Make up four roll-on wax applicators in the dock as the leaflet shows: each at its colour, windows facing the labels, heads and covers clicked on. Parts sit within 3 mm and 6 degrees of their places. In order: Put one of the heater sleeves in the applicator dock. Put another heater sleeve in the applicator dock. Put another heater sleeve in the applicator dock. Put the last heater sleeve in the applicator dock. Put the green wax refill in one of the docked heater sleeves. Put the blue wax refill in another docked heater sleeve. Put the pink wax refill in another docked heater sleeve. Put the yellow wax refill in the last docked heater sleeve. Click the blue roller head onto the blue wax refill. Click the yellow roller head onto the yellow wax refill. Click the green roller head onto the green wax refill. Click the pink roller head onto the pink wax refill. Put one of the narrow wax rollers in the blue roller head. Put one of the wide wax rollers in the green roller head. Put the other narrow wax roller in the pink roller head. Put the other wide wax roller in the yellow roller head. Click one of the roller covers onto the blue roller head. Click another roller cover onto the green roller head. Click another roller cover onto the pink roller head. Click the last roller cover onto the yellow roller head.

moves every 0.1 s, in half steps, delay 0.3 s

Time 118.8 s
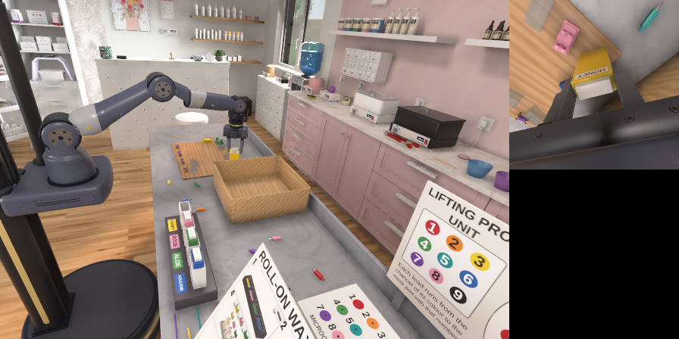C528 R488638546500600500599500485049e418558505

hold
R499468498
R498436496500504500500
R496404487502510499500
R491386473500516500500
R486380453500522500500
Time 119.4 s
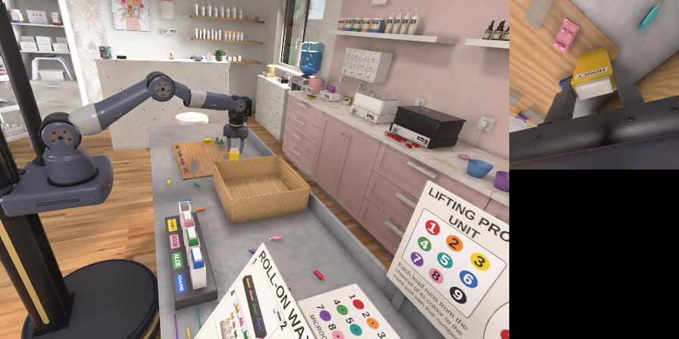C528 R488636545500600500599500485049e417557504

R481394434500524500500
R475410412500526500500
R469430400500526500500
R466448390500528500500
R464462382498530501500
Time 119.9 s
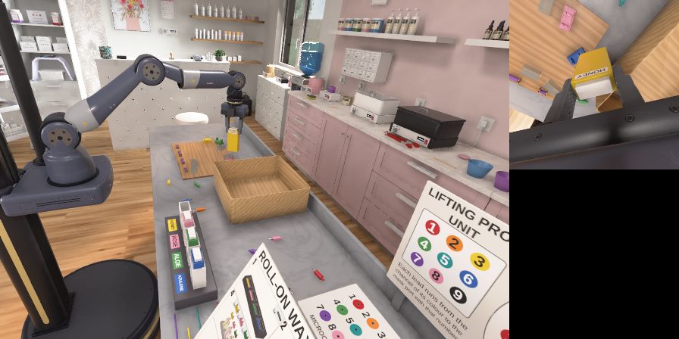C528 R485607536500600500595500469049e411540497

R465478379499530503500
R464488377500532500500
R463498378500532500500
R462502376498532501500
R464506377498532501500
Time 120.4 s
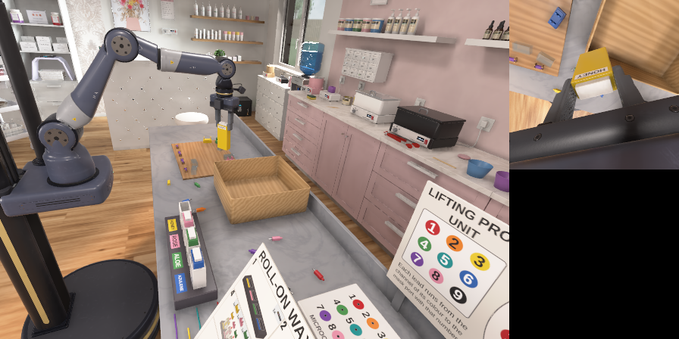C528 R477595505500600500583500444049e398520480

R464510377500530500500
R464512380500530500500
R463512378498528501500
R463514378498526501500
R464520380500524500500
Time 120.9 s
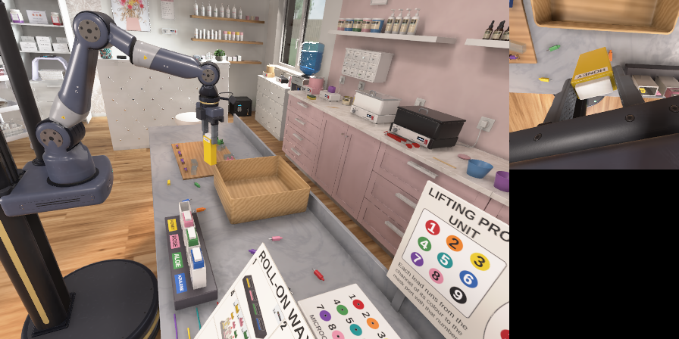C528 R467596472500600501563500422049e388512466

R464526382500522500500
R469530391498518501500
R477536422498512501500
R485538456498506501500
R494524483
